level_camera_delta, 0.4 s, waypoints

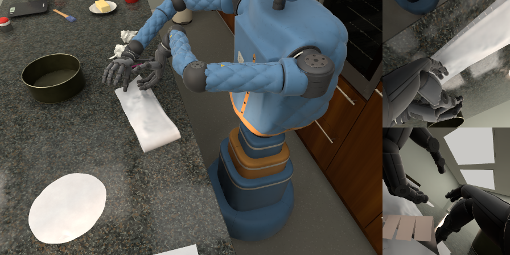R -297 733 894, -21 61 -76, -16 -79 -59, 96, tips 17 -14 121, 29 106 123, 6 107 125, -18 107 121. L -210 691 885, -90 17 -41, -15 -99 -7, 63, tips 16 -7 123, 27 -86 124, 6 -87 124, -16 -87 121. Camera 794, -1 74 67, 100 1 0

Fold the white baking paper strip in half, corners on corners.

R500504501500500500500t500492497i500500500r500500500 L494508504497500506511t500507500i501493500m500493500r499493500
